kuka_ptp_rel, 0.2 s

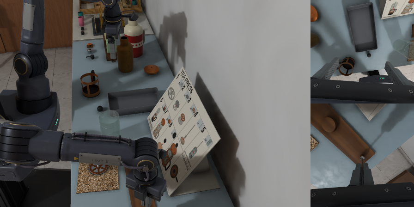R joints 28 54 36 55 -49 80 -61, 609 -360 98, 0 0 -100, 92 -39 0, 5. L joints -19 12 -9 86 -18 86 12, 433 231 302, 0 0 -100, 0 -100 0, 110. Torso joints 458. Base. Camera 657 -877 912, -4 78 -63, 100 6 1

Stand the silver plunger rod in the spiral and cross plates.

R: PTP_REL {A1 -0.91, A2 -2.08, A3 0.51, A4 -0.96, A5 0.90, A6 2.91, A7 -2.13}
R: GRIP(0.0)
L: PTP_REL {A1 -0.02, A2 -0.09, A3 0.01, A4 0.08, A5 -0.01, A6 0.00, A7 0.02}
